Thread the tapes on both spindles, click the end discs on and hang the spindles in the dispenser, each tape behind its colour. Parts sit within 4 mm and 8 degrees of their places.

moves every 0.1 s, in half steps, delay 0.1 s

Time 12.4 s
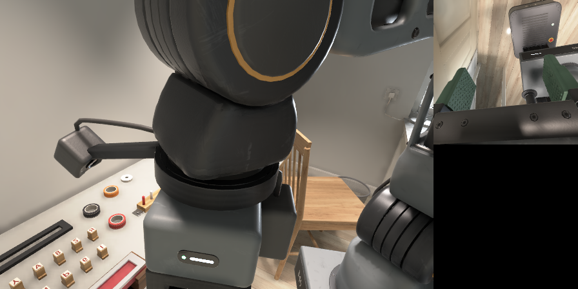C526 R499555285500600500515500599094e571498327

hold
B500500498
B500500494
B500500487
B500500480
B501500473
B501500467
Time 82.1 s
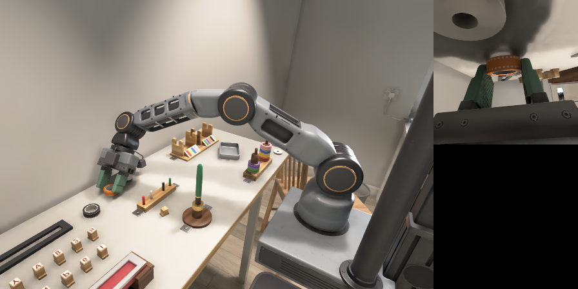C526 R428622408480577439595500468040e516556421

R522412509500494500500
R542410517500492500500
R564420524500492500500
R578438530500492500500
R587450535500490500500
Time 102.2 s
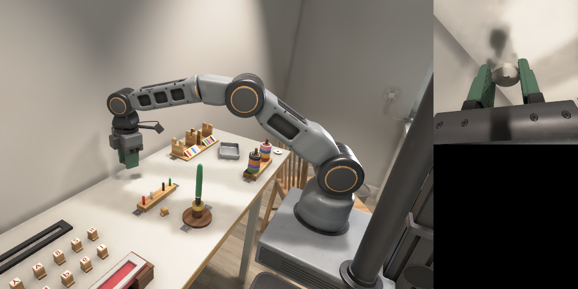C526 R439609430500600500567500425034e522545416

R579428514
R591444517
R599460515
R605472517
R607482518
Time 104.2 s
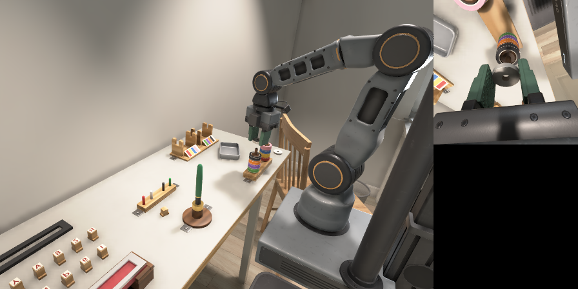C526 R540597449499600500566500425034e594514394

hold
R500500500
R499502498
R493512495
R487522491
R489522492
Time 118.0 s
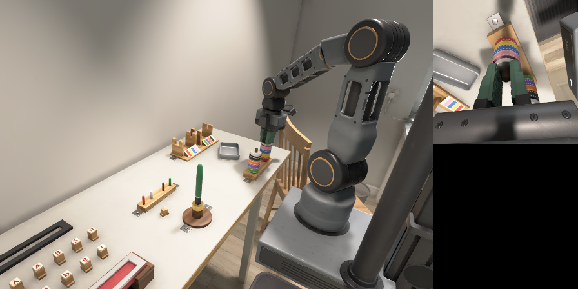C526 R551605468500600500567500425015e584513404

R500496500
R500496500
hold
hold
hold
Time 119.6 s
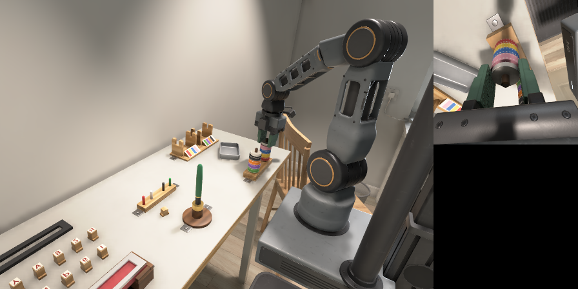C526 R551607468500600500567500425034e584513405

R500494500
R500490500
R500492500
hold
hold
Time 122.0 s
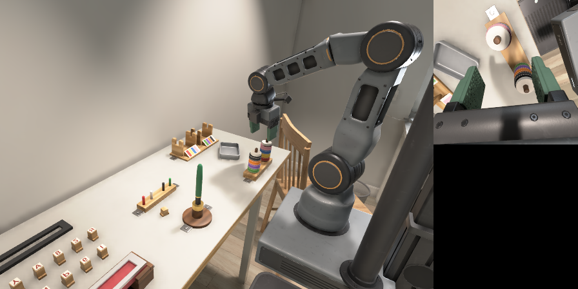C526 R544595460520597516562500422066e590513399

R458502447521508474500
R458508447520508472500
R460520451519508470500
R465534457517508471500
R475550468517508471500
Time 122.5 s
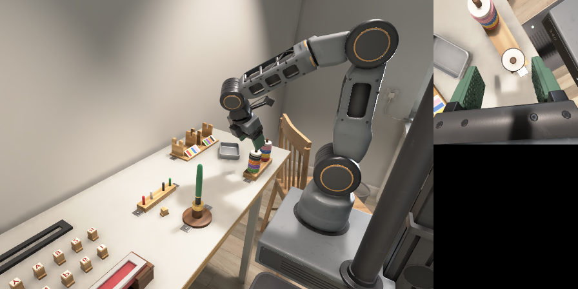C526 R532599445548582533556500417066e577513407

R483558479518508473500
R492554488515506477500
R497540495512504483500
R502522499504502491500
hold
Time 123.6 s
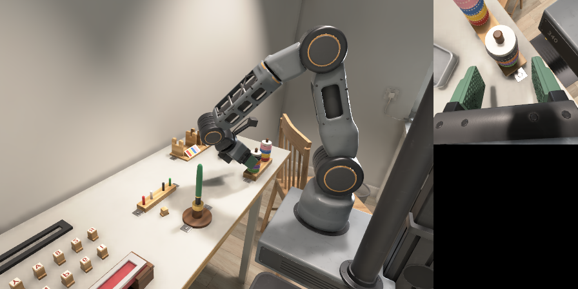C526 R532612443563567539552500415066e558518411

R531528518
R529524517
R524520512
R515512508
hold
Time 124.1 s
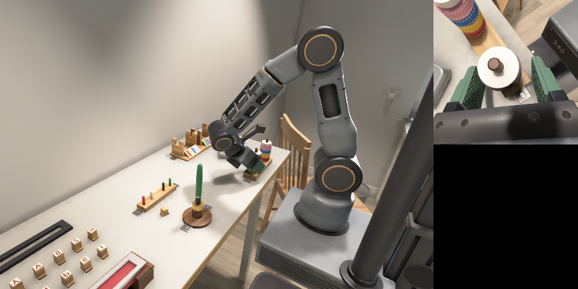C526 R539617447563567539552500415066e557518413

hold
R500498500500500500493
hold
R500500500
hold
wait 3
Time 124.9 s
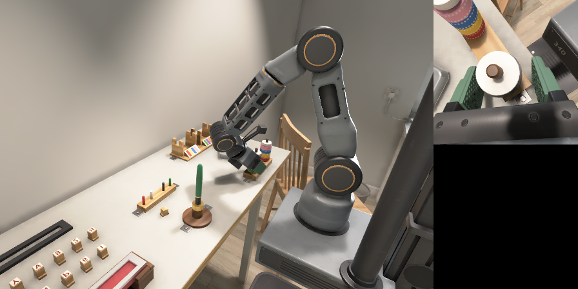C526 R540618448563567539552500415066e557518413

hold
R500500500500500500493
hold
R500500500500500500493
hold
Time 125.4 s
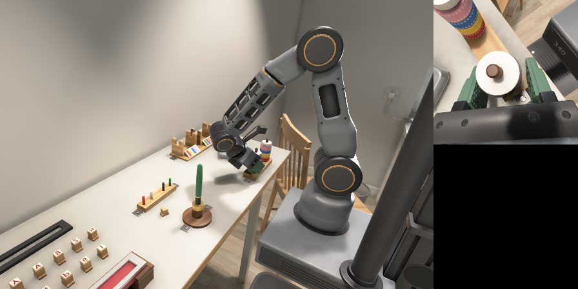C526 R540618448563567539552500415048e557518413

R500500500500500500493
hold
R500500500500500500493
hold
hold
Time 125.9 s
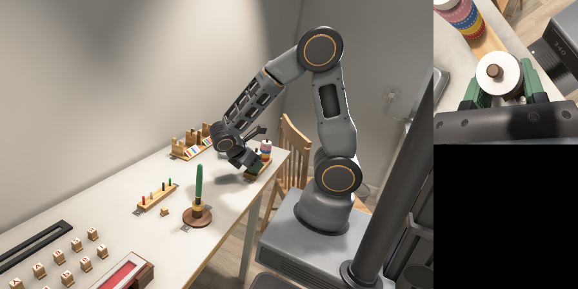C526 R540618448563567539552500415041e557518413

hold
R500476500
R498452501499500503500
R493442508493496513500
R485446519486492521500
R474454533482490527500
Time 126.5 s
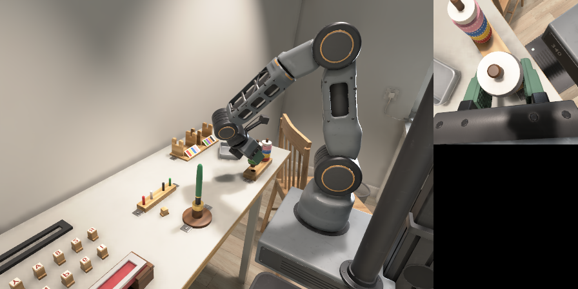C526 R538607449556574537555500416041e569514410

R469466545481490530500
R463478552479488530500
R461484556479488530500
R459488556479488529500
R459492556479488529500
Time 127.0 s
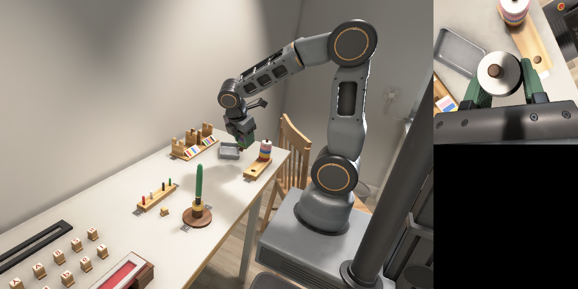C526 R529602461533591526562500422041e575513410

R459496556479488529500
R460498554476490528500
R460500554476490528500
R461500556476488528500
R461500556475488526500
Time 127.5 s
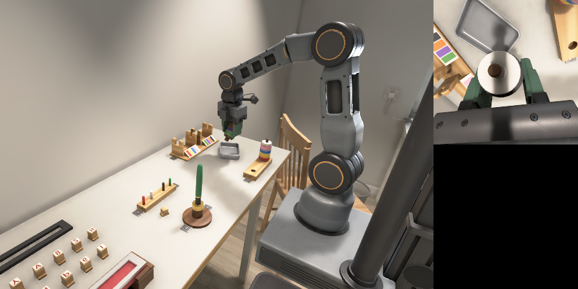C526 R517601477504600504571500429041e568516421

R460500554473488527500
R460502554473488527500
R460500554474488524500
R460500554474488524500
R460500554471490523500
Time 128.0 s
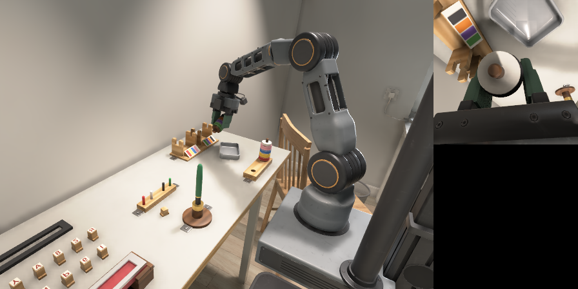C526 R506601490485597481577500436041e562522434

R463502555471490523500
R462504553471488523500
R462504553471490522500
R463506550471490522500
R471510541475492517500
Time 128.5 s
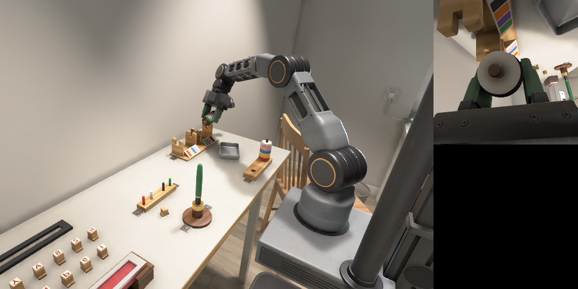C526 R496601504470583454583499445041e554539455

R480514528480494514500
R489508514490496507500
hold
R500498500500500500500
hold
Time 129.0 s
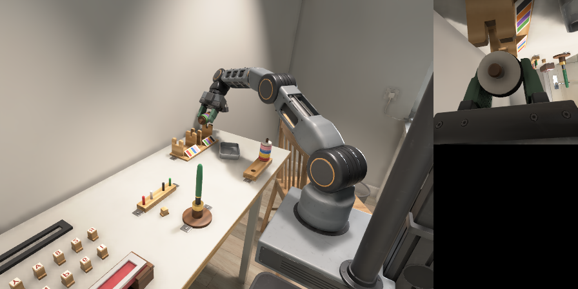C526 R492603509466574443586500448041e551555465

hold
R495500494496500502500
R488500490494502505500
R484502486490502507500
R483504484490500507500
R487508487491500504500
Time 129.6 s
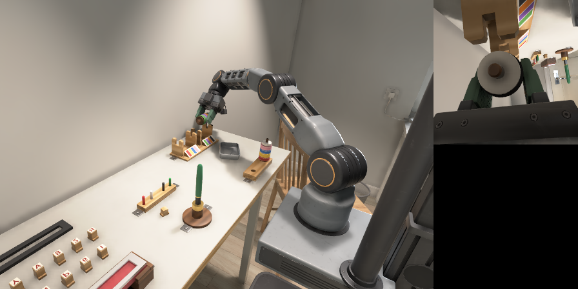C526 R489604506462569439585500448041e550555465

R491510491495500503500
R498512496
R500512500
R502512504
R503512505
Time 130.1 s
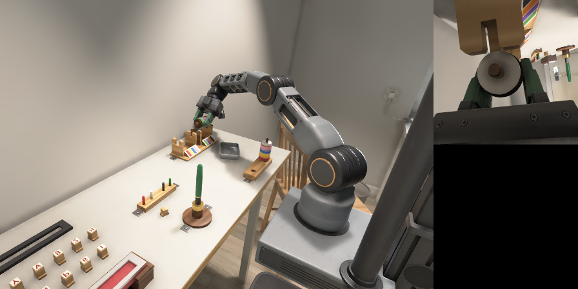C526 R488606505461567437585500448041e550556465

R502512504
R501512502502500499500
R500514500507500496500
R501514497512500492500
R502508499
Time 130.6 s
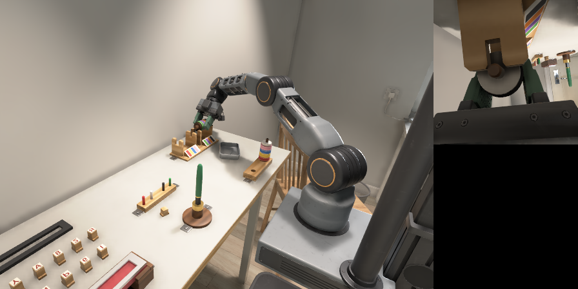C526 R488610506463570439585500448041e549557466

R500504500
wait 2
R500498500
R500500500
R500506500504500498500
R499514498505500497500
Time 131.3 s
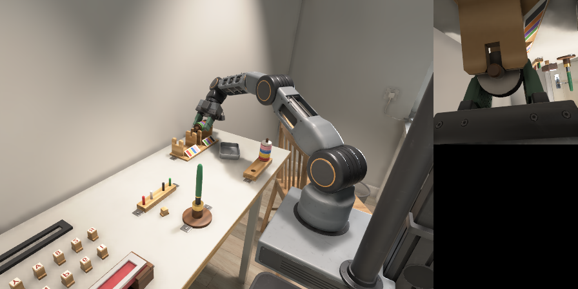C526 R488611505464572441585500448041e549556465

R499518498505500497500
R500520500504500498510
R500514500
hold
R500500500
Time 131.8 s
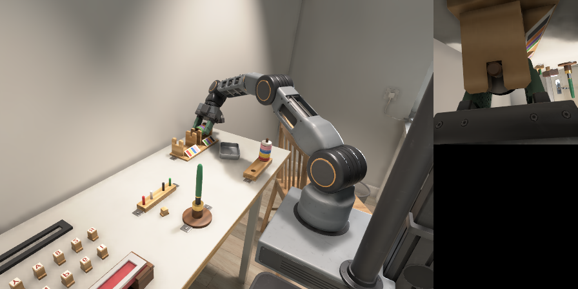C526 R488615505465574443585500448047e548556464

hold
hold
R500472500
R500444500500502500516
R502432499505504497500
R506438499513506491500
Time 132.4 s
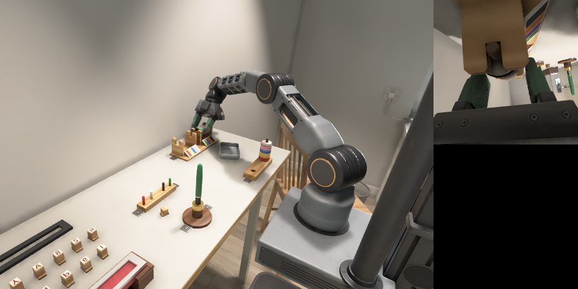C526 R488608505465575444585500447051e549552463

R513444491520510486500
R523452484524512481500
R536466473528514479500
R544480467529514477500
R548492462529514477500
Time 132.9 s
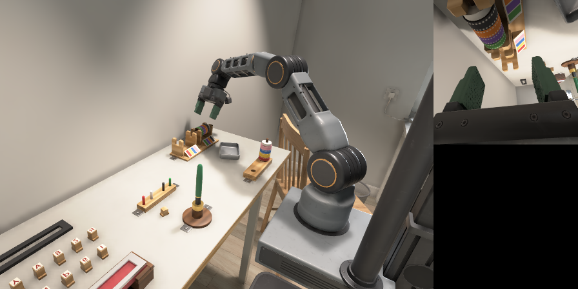C526 R494596501472589464579500438067e555533448

R549498460526514476500
R549500460524514477500
R550500461526514476500
R550500461525514474500
R552500461522514473500
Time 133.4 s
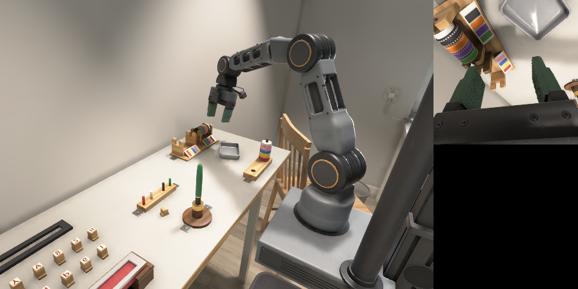C526 R507596492487598488571501430067e562522434

R551500459522514473500
R551498459521514471500
R551498459521514471500
R552498461521516471500
R551498459519516470500
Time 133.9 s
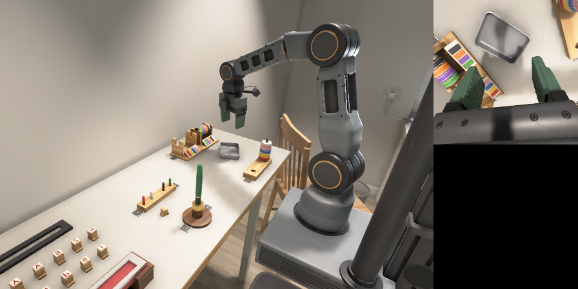C526 R521596481512599510561500421067e569516420

R553498458518514469500
R553502458518514469500
R551506459518514469500
R544520462516514470500
R537536468516516470500
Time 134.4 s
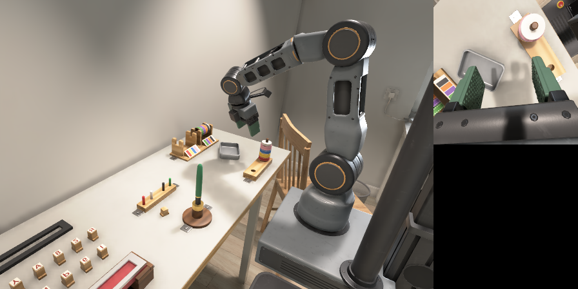C526 R535596470540589523550500414067e574514412

R529548478513516469500
R520554486513514469500
R512548492511512472500
R507538496508508480500
R503520501504504489500
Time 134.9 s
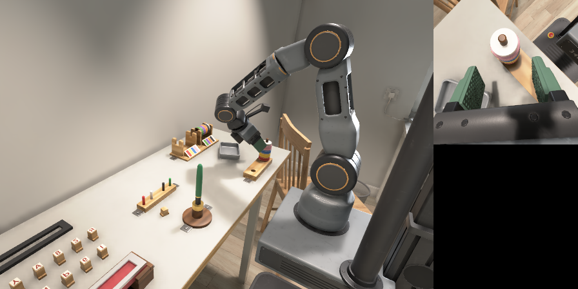C526 R542608465567569527538500407067e561518419

hold
R500500500
hold
R502502499
R513510504
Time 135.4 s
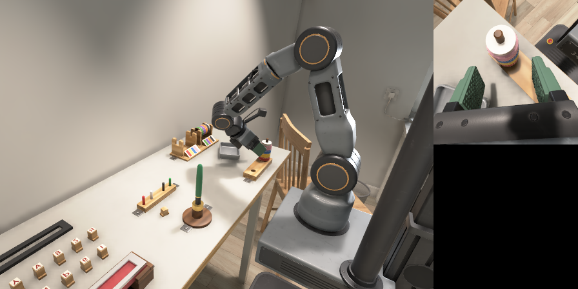C526 R542610465569567528537500407067e560518420

R527520509
R534528510
R534528510
R530524512
R525520510
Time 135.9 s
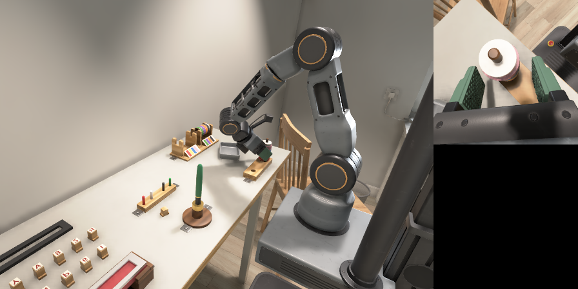C526 R550616467569567527537500407067e560519422

R513512504
hold
hold
R500498500500500500493
hold
hold
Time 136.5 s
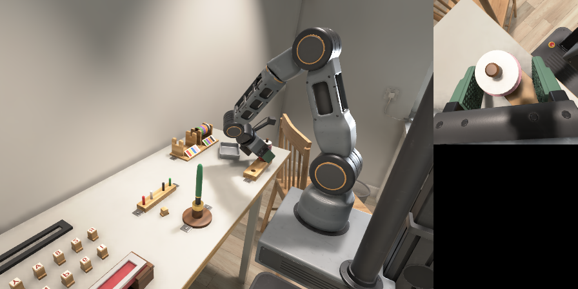C526 R552618468569567527537500407067e560519423

hold
R500500500500502500493
hold
R500500500500500500493
hold
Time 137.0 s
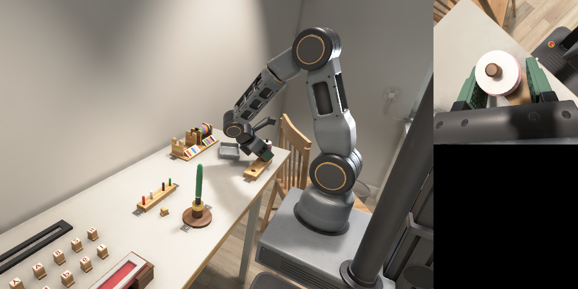C526 R552618468569567527536500407048e560519423

R500500500500500500493
hold
R500500500500500500493
hold
R500500500500500500493
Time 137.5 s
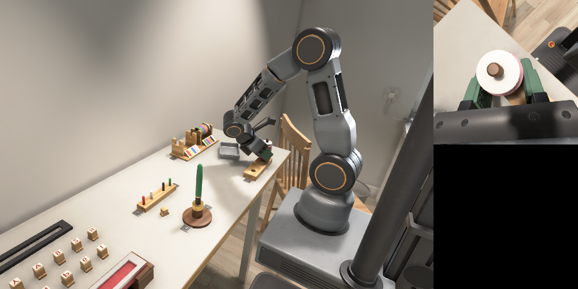C526 R552618468569567527536500407041e560519423

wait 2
R500478500
R500454500499498503500
R492446502496494511500
R482450505492490520500
R467458510489488528500
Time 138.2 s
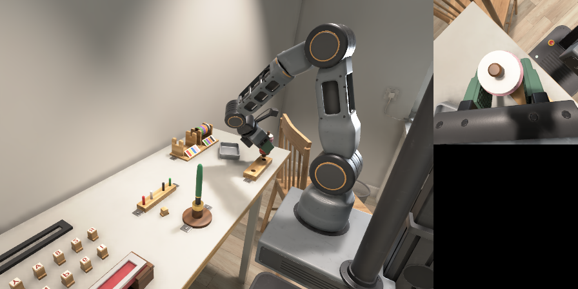C526 R551609469565571528539500408041e566516419

R455466514487488531500
R445474514484486530500
R441482516484486530500
R440488514484486530500
R438492515483486529500
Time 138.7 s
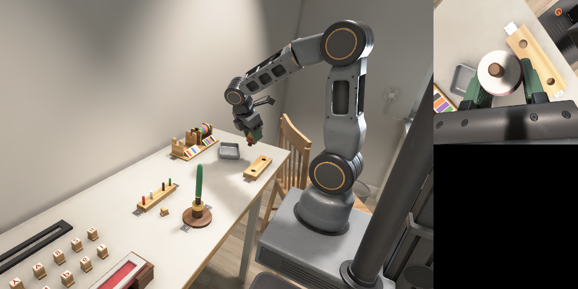C526 R538602472539589523550500413041e573514414

R437494516483486529500
R437496516481486530500
R438498515481486530500
R437500514480486528500
R437500514479486526500
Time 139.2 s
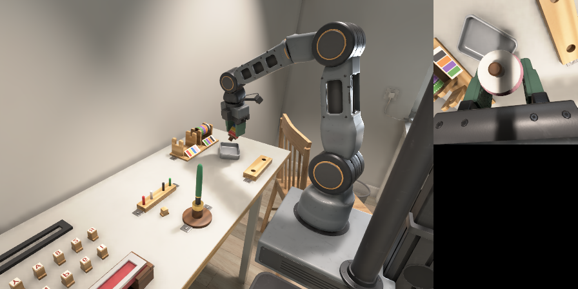C526 R519601476510599508562500422041e569516419

R436500514478486527500
R437500514478486527500
R437500514478486527500
R439500513477486525500
R439500513476486523500
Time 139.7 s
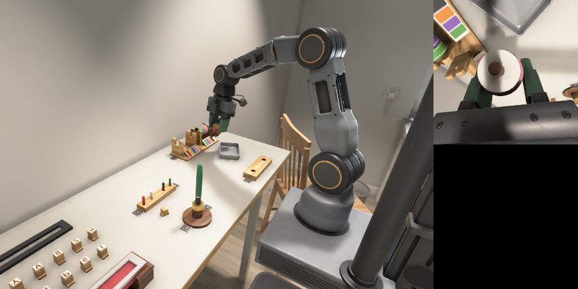C526 R504601479489599489571500429041e563519427

R439500513474486524500
R439500513474488524500
R441502512473488522500
R441502512475486522500
R441504512473486522500
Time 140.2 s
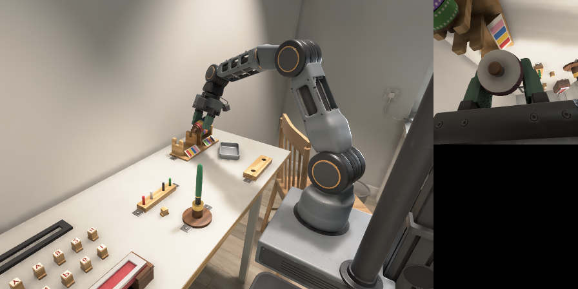C526 R486601482471587461580500440041e553530442

R443506511472486521500
R455512509477490516500
R469514505484492513500
R486508503490496507500
hold
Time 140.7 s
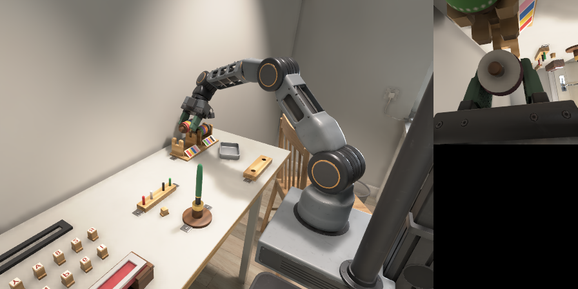C526 R475603484465575444585500448041e546541450

hold
hold
hold
R496500493496500502500
R493500486494500505500
R490502480490500507500
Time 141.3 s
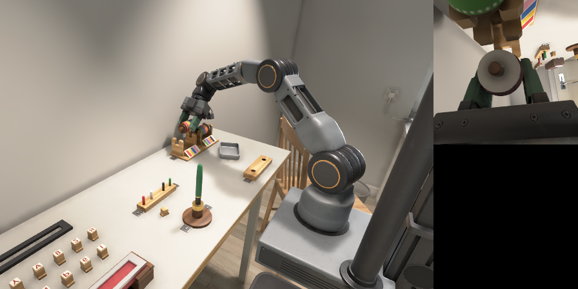C526 R475603484464573442585500447041e545542451

R490502480490500507500
R492506484491500504500
R495510489495500503500
R497512495
R500512500
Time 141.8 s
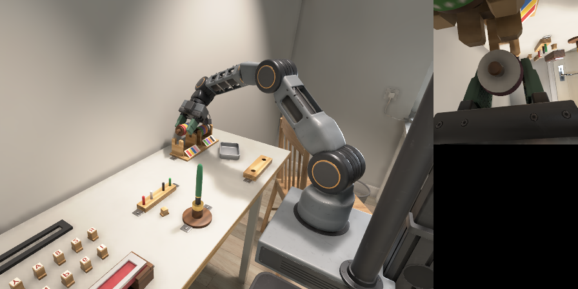C526 R473605479461567437585500447041e545542451

R502512504
R503512505
R502512504
R501514502502500499500
R500516500506500495500
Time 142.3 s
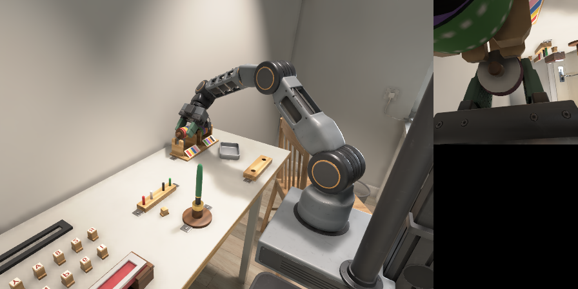C526 R473608480461567437585500447041e544543452

R499514498512500492500
R499508498
hold
hold
hold
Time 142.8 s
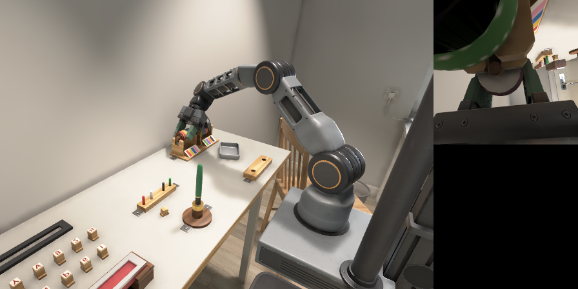C526 R473611479463572441585500447041e543543451

R500506500504500498500
R499514498505500497500
R499520498505500497500
R500520500504500498510
R500514500
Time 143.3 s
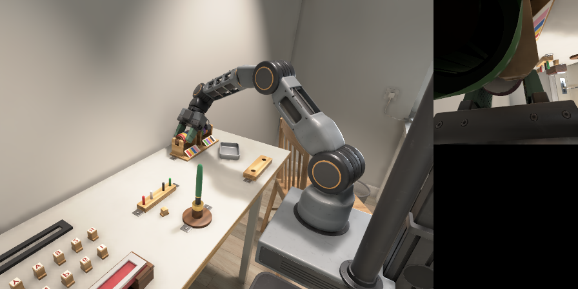C526 R473614479465574443585500448041e543543451

hold
hold
hold
hold
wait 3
R500474500
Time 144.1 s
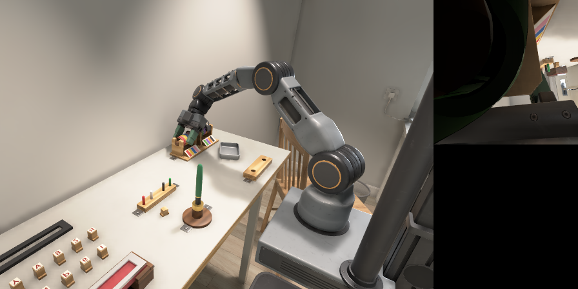C526 R473615479465575443585500448051e543544451

R500448500500500500540
R503430501504498498540
R506422499506496495540
R519414493510494493540
R535414485515492490540
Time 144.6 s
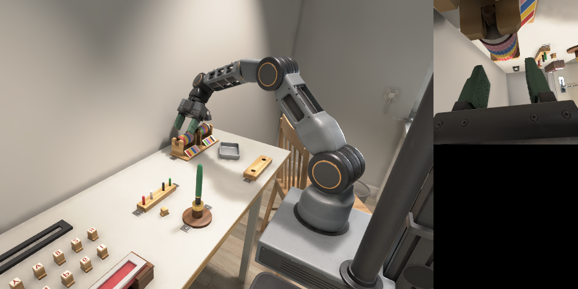C526 R473602479467576445586500449052e545539448

R556430474517490489533
R575452467517490489500
R590474461518490491500
R596490459520490490500
R595500457520490490500
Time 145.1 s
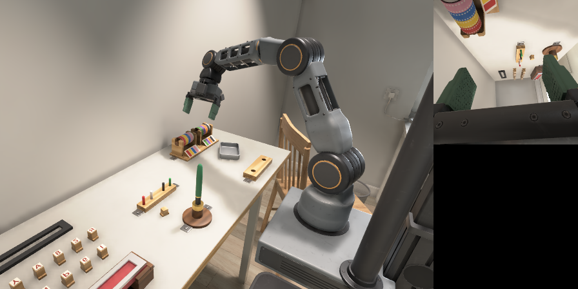C526 R492586471478587456590501456094e560521431

R593502458518490491500
R579502465514492493500
R559502475512494492500
R532502488
hold
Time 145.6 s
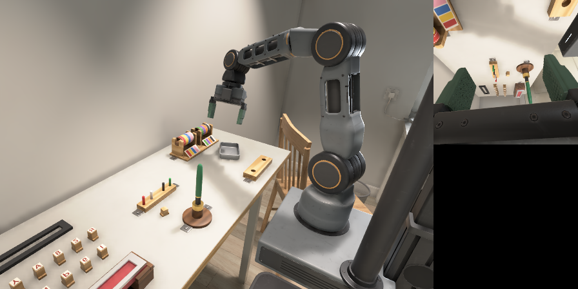C526 R511586463486594468593501462094e572515419

R502500499
hold
hold
hold
hold
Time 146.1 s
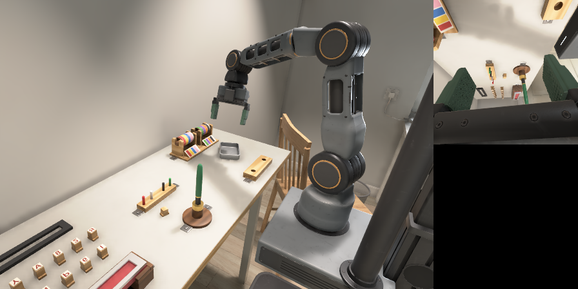C526 R513586462487594468593500463094e572515418

hold
hold
hold
hold
hold
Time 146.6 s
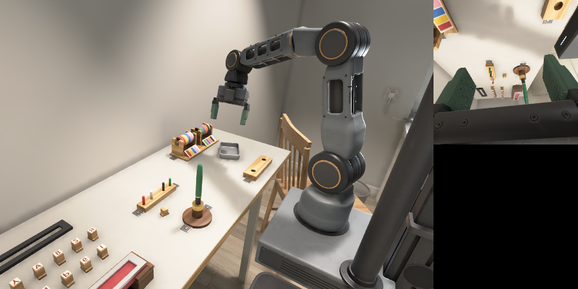C526 R513586462487594468593500463094e572515418

done
